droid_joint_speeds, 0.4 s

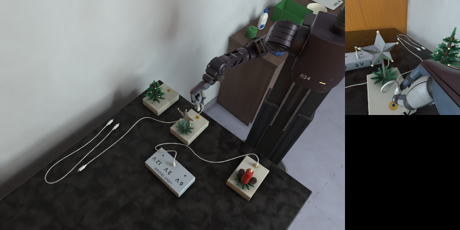R joints -42 13 45 130 44 -50 45, 274 -383 1102, 53 36 -77, 56 -83 0, 2, tips 13 29 105, 13 49 107, 6 37 57, -8 35 51, -18 34 46. Torso joints 927. Base. Camera 964 -133 2071, -50 -28 -82, -49 87 0

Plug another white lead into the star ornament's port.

[0.02, 0.00, -0.01, -0.01, -0.01, 0.00, 0.00, 1.00, 0.000, 0.000, 0.000, 0.000, 0.000, 0.000, 0.000, 0.000, 0.000, 0.000, 0.000, 0.000, 0.000, 0.000, 0.000, 0.000, 0.000, 0.000, 0.000]
